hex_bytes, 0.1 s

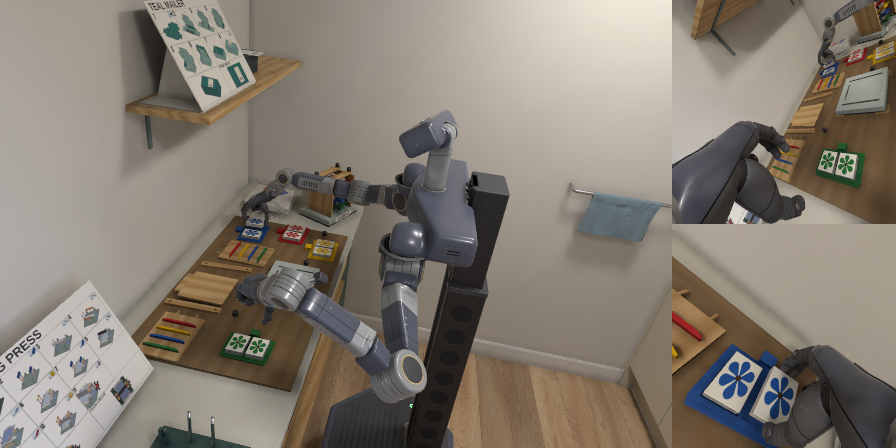R -239 970 1744, 0 100 -1, -99 0 15, 65, tips 16 7 124, 24 88 125, 7 88 125, -10 43 56, -22 42 51. L -116 749 915, -14 97 21, 53 25 -81, 58, tips 15 -10 125, 24 -83 126, 6 -83 125, -10 -40 66, -21 -39 60. Base. Camera 1024, 5 48 88, 100 -9 0

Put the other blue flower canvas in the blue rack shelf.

80280F84C8127E87E479D800800800800800800800800800800800800800800800800800800800800800657800800800800800800800800800800800800800800800800800800
